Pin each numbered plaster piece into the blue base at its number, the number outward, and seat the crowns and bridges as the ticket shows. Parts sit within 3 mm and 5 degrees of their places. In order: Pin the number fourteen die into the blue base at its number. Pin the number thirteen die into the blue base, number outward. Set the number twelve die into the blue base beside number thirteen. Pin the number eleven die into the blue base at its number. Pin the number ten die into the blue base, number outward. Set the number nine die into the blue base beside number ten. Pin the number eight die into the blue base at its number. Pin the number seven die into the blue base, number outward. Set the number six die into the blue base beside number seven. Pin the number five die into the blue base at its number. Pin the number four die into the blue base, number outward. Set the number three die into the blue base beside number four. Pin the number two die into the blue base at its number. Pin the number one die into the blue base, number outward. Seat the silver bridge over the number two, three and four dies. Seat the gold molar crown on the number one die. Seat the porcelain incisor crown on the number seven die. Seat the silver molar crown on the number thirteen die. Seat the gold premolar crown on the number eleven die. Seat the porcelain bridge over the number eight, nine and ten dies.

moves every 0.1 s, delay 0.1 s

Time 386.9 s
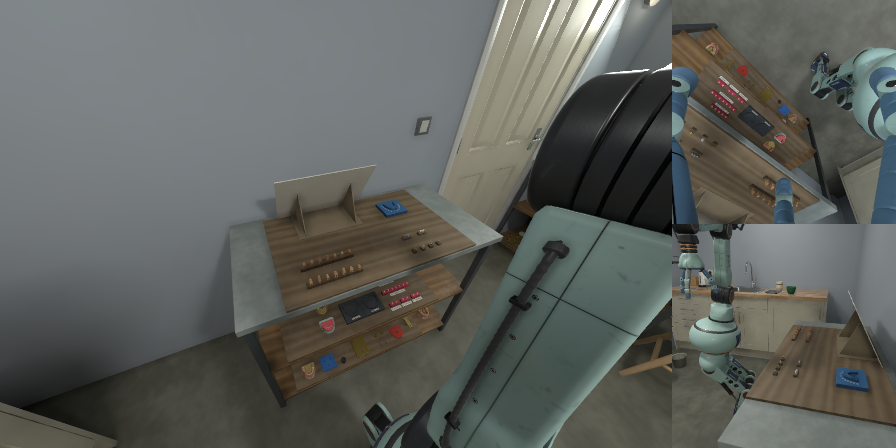C538 R626585330501600500424501435142t500418647i571541647m429541647e553515284

hold
B500499499
B501496498
B503492495
B504487493
B505483490
B507480488
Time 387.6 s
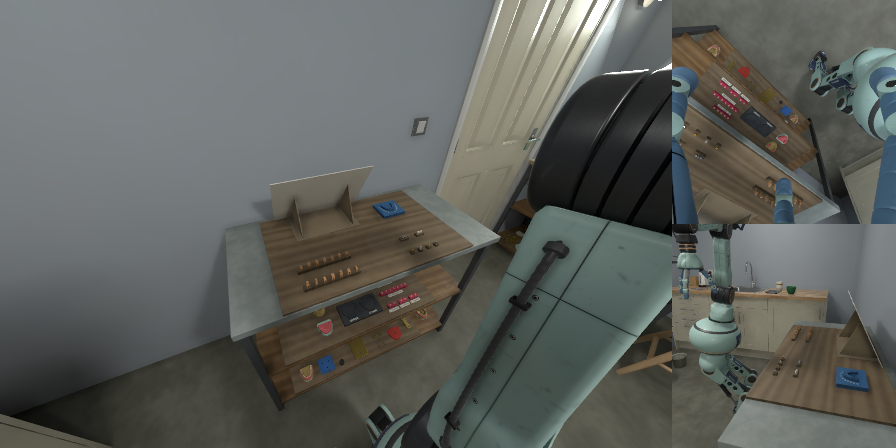C538 R626585330501600501424501435142t500418647i571541647m429541647e553515284

B508477486
B508473485
B509470483
B510468482
B510466480
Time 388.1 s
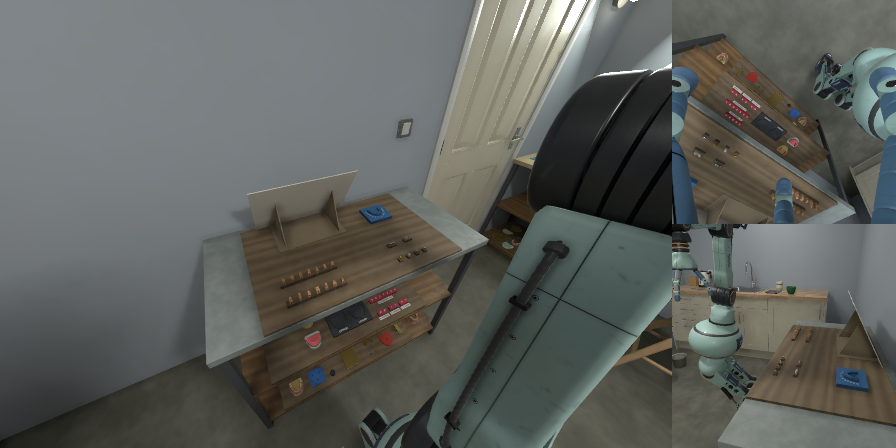C538 R626585330501600501424501435142t500418647i571541647m429541647e553515284

B510465479
B511464479
B512462478
B511463478
B511463478
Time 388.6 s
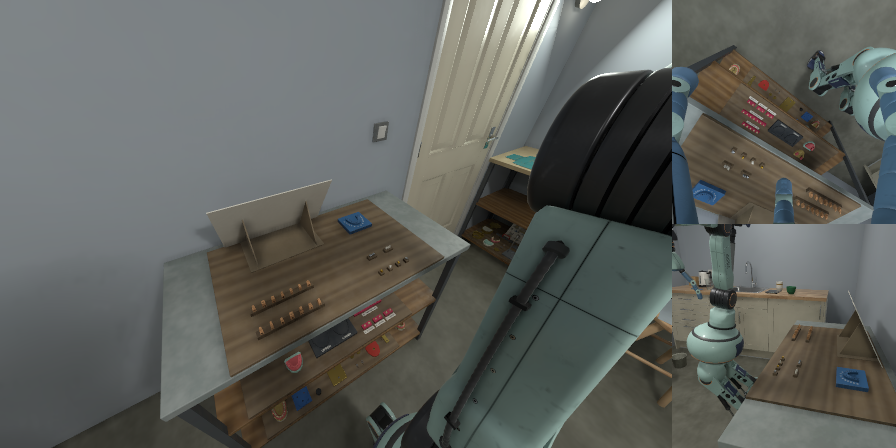C538 R626585330501600501424501435142t500418647i571541647m429541647e553515284

B511463478
B511464479
B511465480
B510468481
B509470482
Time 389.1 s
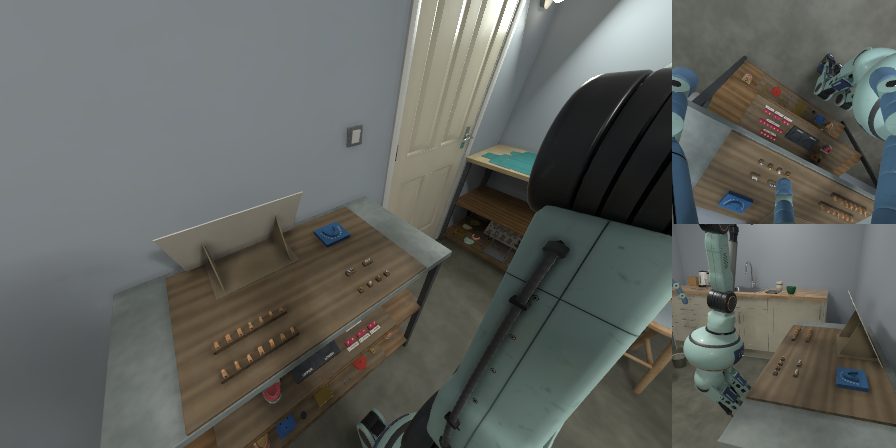C538 R626585330501600501424501435142t500418647i571541647m429541647e553515284

B508473484
B508476486
B507480488
B505484490
B504488493
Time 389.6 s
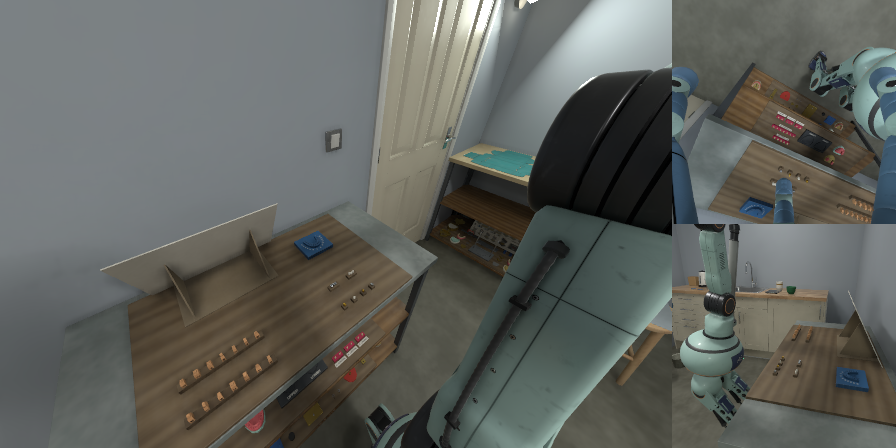C538 R626585330501600500424501435142t500418647i571541647m429541647e552515284

B503492495
B501495497
hold
hold
hold
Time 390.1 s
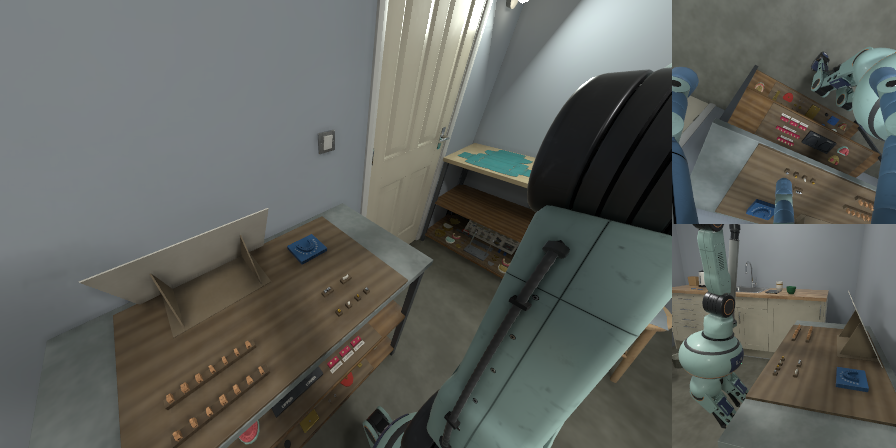C538 R626585330501600500424501435142t500418647i571541647m429541647e553515284

hold
hold
hold
hold
R497501499500498500500
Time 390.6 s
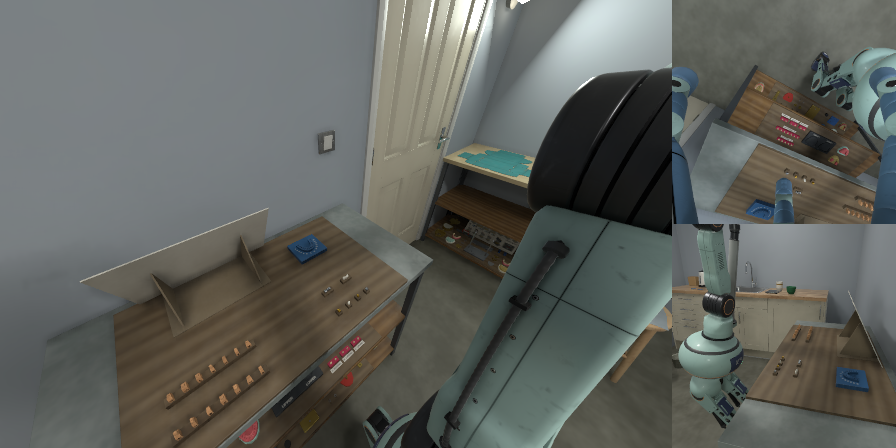C538 R626585330501600500424501435142t500418647i571541647m429541647e553515284

R493502498500494500500
R482504496500484500500
R470506493500473500500
R458508489500463500500
R451509487500456500500
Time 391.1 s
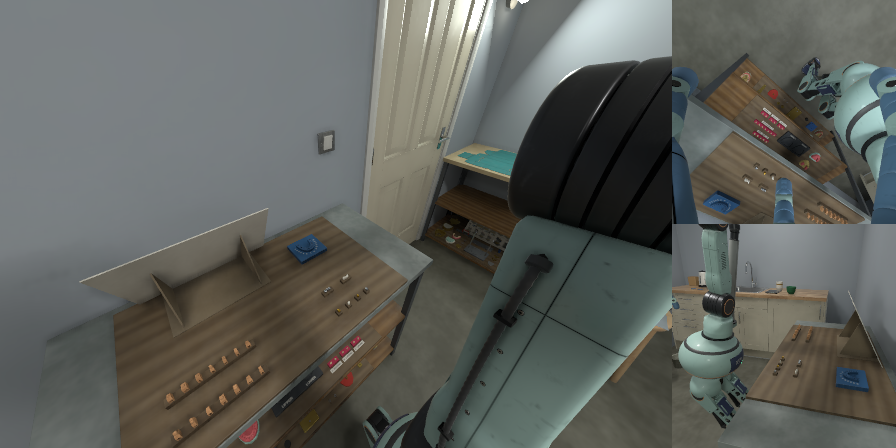C538 R616588328501600500448501415142t500418647i571541647m429541647e546514281

R448511487500453500500
R448513487500452501500
R447514487499452501500
R452514488499457501500
R472508492500474501500
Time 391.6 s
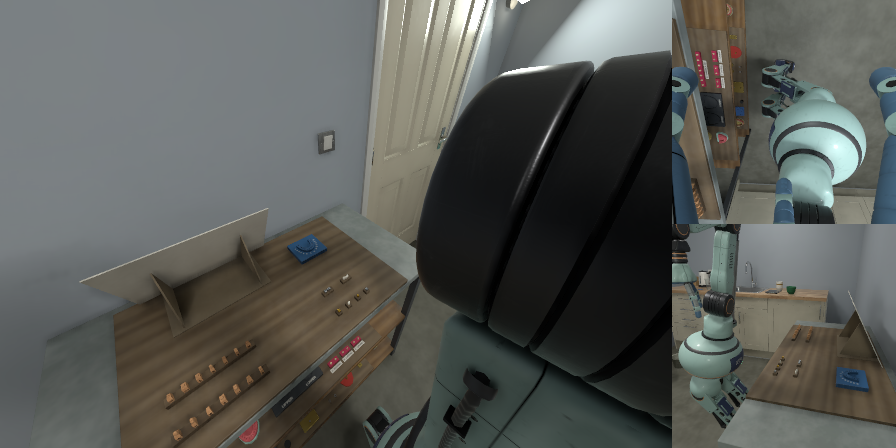C538 R588595320502600500535500406142t500418647i571541647m429541647e526514265

R493502498
hold
hold
R504500505
R509500512500500500500
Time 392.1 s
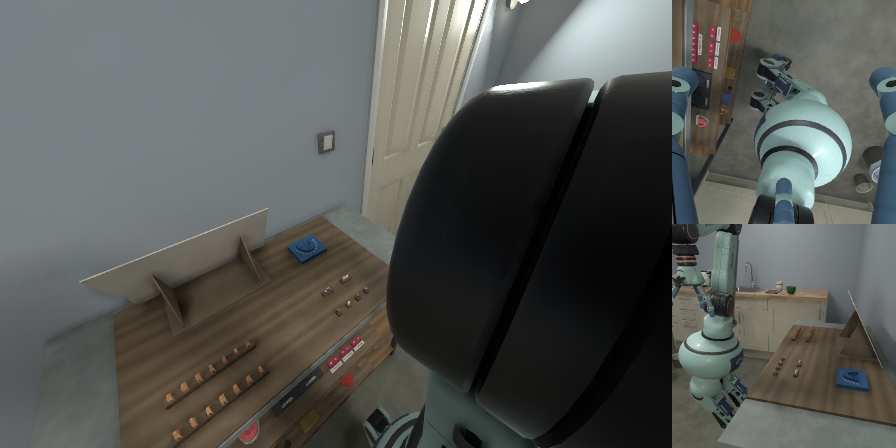C538 R584596319501600501548500412142t500418647i571541647m429541647e522514260

R515500521500498500500
R517500529500495500500
R510501541500487500500
R499501550500478500500
R480500556500467500500
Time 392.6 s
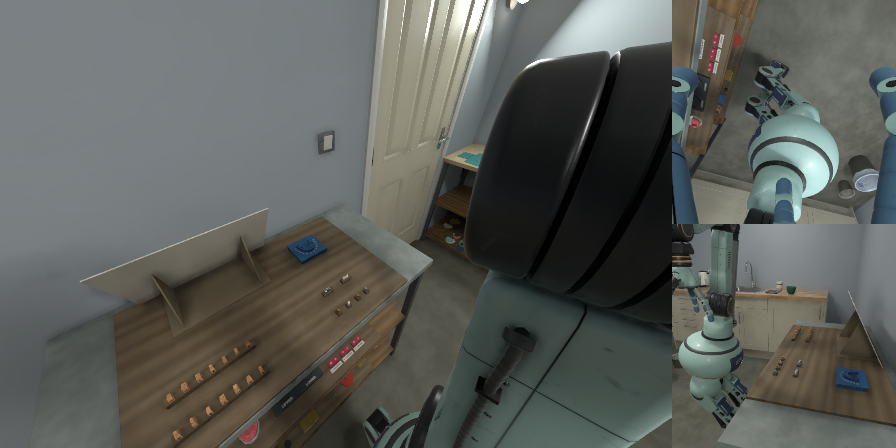C538 R589596336500600500560499420142t500418647i571541647m429541647e532513271

R460500558501459500500
R443500547501455501500
R431500536501451501500
R426499524501451501500
R422499516501451502500
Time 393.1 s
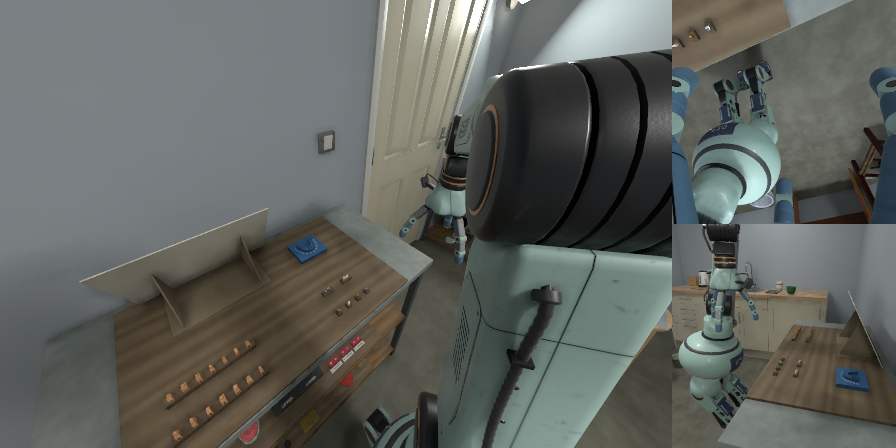C538 R562596361502600499599498489142t500418647i571541647m429541647e537514281

R420499508501451502500
R421499501500451502500
R422499493500451502500
R422499486500451502500
R425499479500452502500
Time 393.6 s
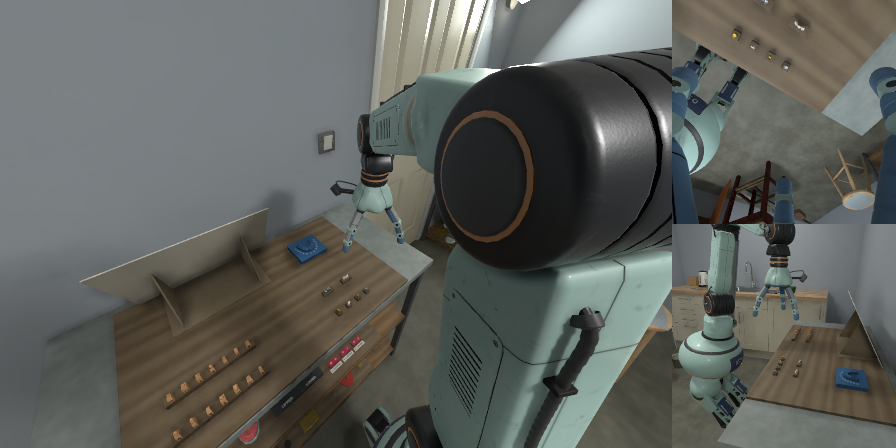C538 R519596362501600500567499574142t500418647i571541647m429541647e533514279

R427499472499451502500
R430500465499451502500
R432503460499451502500
R436509453499451502500
R441517448499451502500
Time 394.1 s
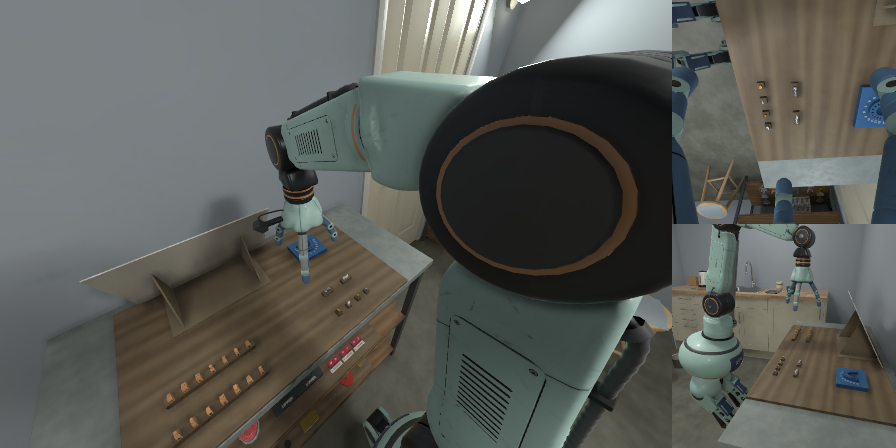C538 R480597345501600500481500598142t500418647i571541647m429541647e530514277

R446525443499451502500
R450531438499450502500
R457536435499451501500
R464540433499452501500
R471541434499455502500
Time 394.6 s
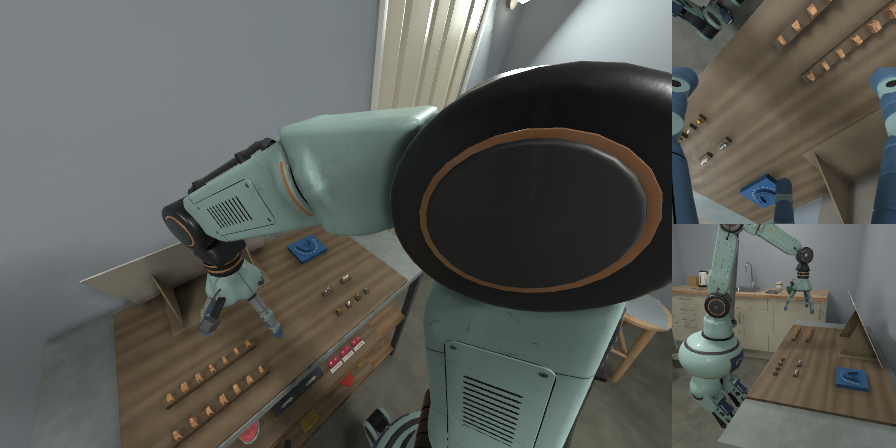C538 R453613312501600501410500544142t500418647i571541647m429541647e525515277

R478543436498458501500
R486542450498467501500
R492539465499477501500
R497533481499488501500
R500529491499495501500
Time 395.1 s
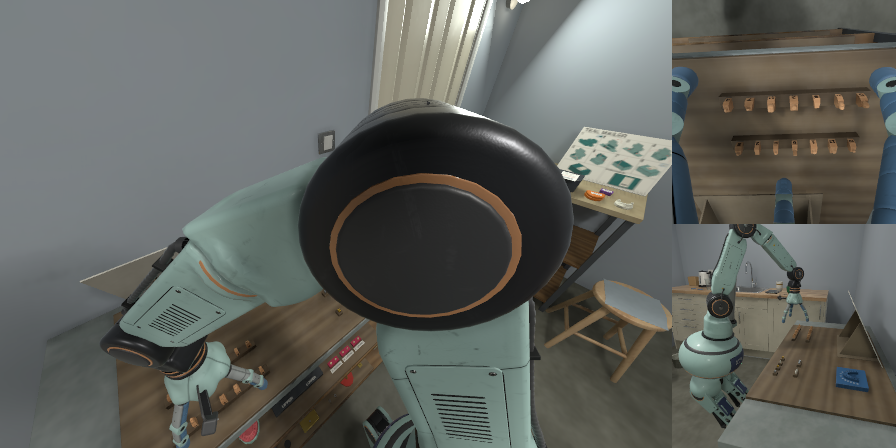C538 R444635286500600501401500484142t500418647i571541647m429541647e512519276

R501520498
R500513500
R500506500
hold
hold
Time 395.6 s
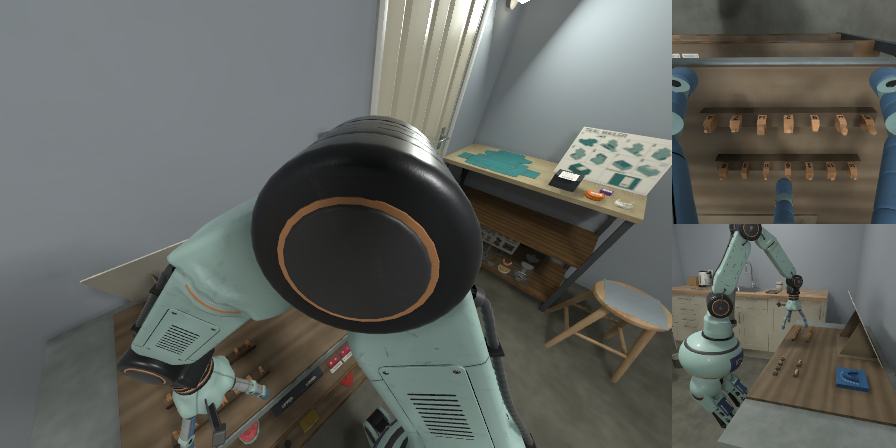C538 R444643284500600500402500482142t500418647i571541647m429541647e506521277

R500500500500501500500t500506500i495497500m505497500
R500500500500504500500t500512500i490494500m510494500
R501500501500510500500t500511500i490494500m510494500
R501500502500517500500t500509499i491495499m509495499
R501500503500524500500t500506500i491495500m509495500
R501500504500528500500t500505500i490495500m510495500
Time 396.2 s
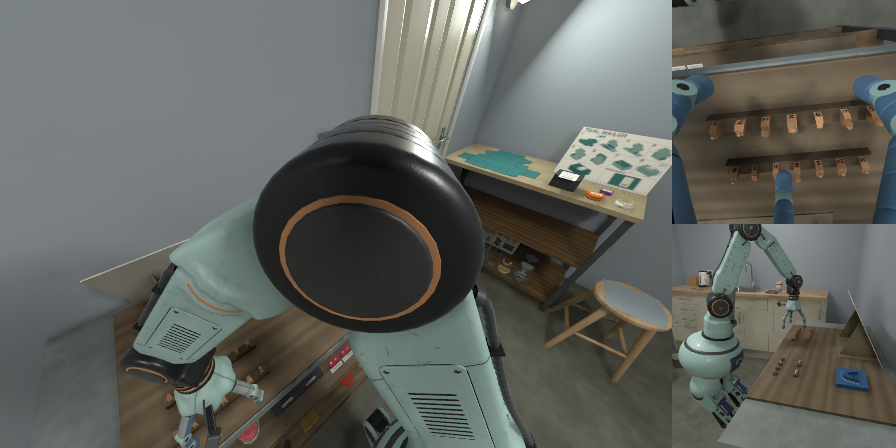C538 R444643285500600500400500497120t500431647i559534647m441534647e506521277

R501500504500530500500t500506500i490494500m510494500
R501500503500532500500t500507500i490494500m510494500
R501500503500531500500t500508500i490494500m510494500
R501500504500531500500t500508500i490494500m510494500
R501500504500532500500t500508500i490494500m510494500
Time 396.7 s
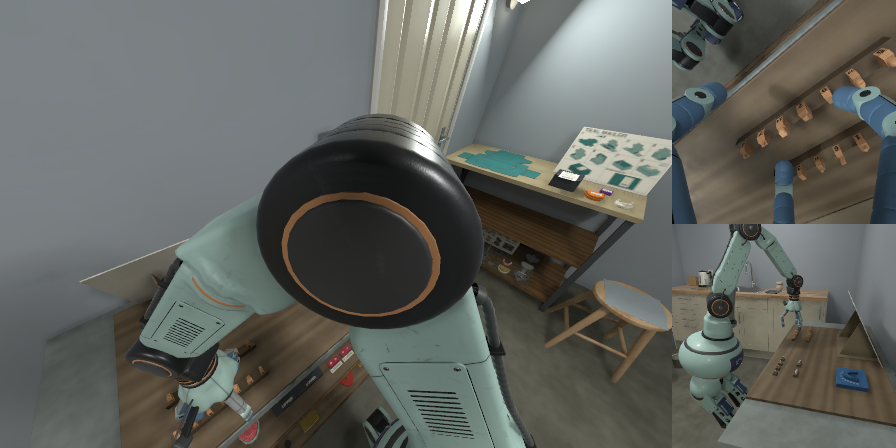C538 R444644287499600500415500552090t500442647i544525647m456525647e507521278

R501500504500532500500t500508500i490494500m510494500
R501500504500531499500t500508500i489494500m511494500
R501500504500531499500t500511500i489494500m511494500
R501500504501531500500t500512500i495497500m505497500
R501500504501531500500t500512500i496497500m504498500
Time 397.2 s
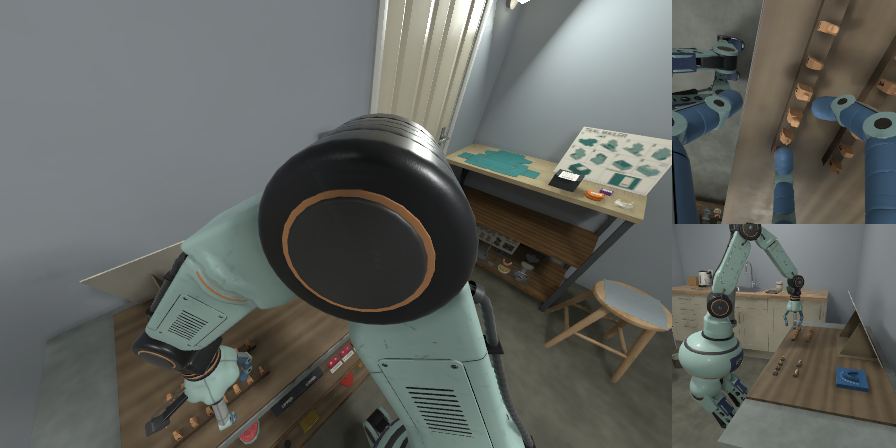C538 R445643289500600499460501592057t500455647i528517647m472516647e507521279

R501500504500531500500t500512500m502499500
R501500503500531500500t500506498i490494497m510494497
R501500503500528500500t500504500i499500500m501499500
R501501503500523500500t500507498i492496497m508495497
R500506502500516500500t500515495i485492492m515491492
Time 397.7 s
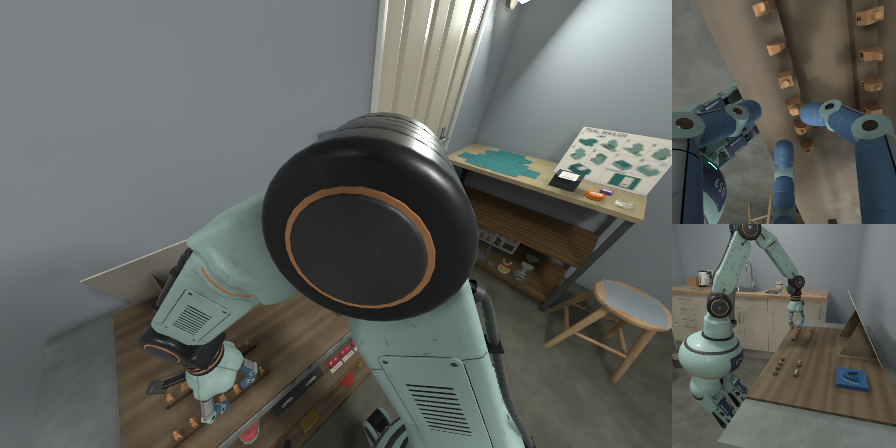C538 R445644291500600500517500599035t500470646i521512646m479512646e507521279

R500511501500509500500t500500501i504502501m496502501
R500516500
R500518500
R500515500
R500511500t500499500
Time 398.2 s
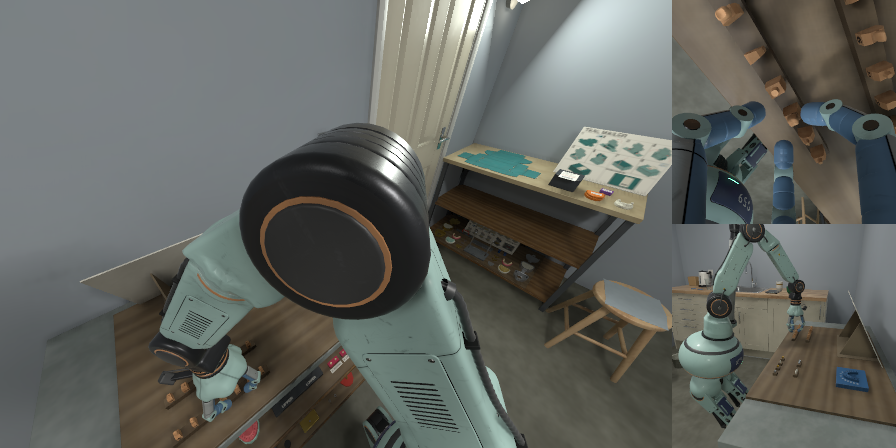C538 R446650292500600499533501594037t500473647i523513646m477513646e503523280

R501506500
hold
hold
Rt500505500i496498500m504498500
hold
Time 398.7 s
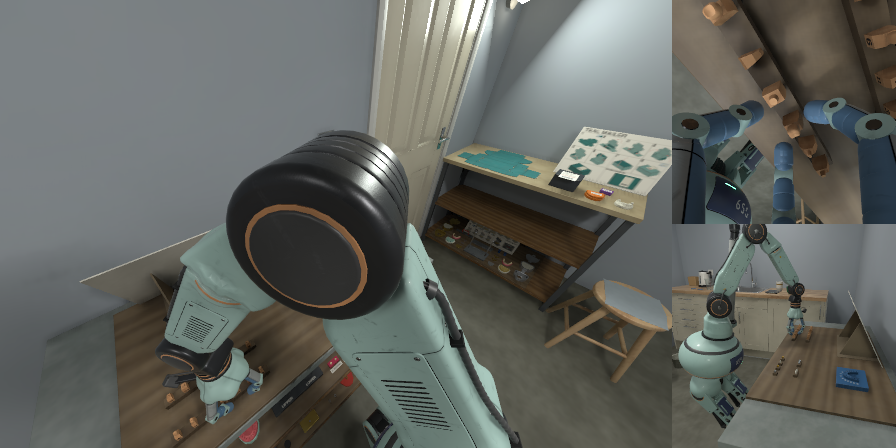C538 R446653292500600500533501595039t500472647i524514647m476514647e501525281

Rt500505500i496498500m504498500
Rt500505500i496498500m504498500
Rt500505500i496498500m504498500
Rt500505500i498499500m504498500
Rt500505500i500500499m504497500
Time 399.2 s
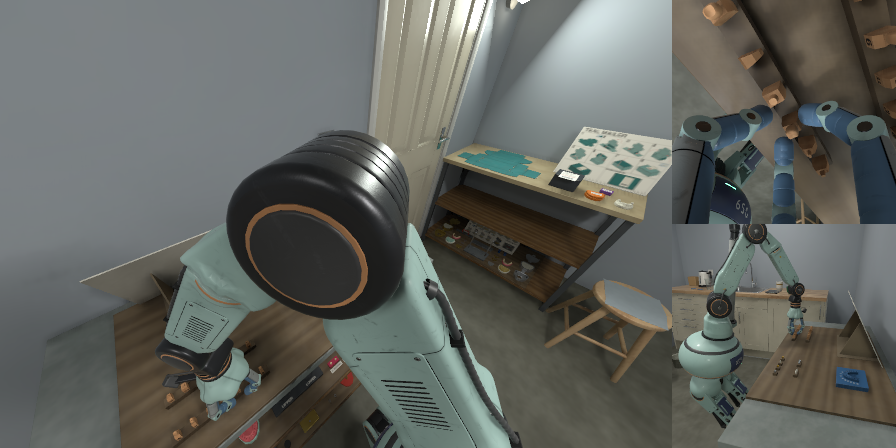C538 R446653292499600500533501595025t500481647i519511647m482510647e501524281

Rt500505500i501500500m504497500
Rt500505500m505497500
Rt500505500m505498500
Rt500505500m505498500
Rt500505500m505497500
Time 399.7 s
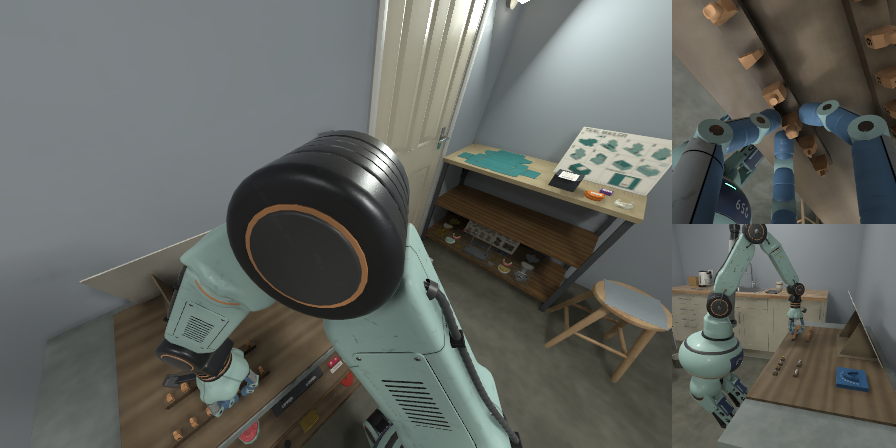C538 R446653292500600500533501595016t500489647i520511647m488507647e501524281

Rt500505500m505497500
Rt500500499m506497499
Rt500502499i497499499m503499499
Ri496498499
Rt500503499
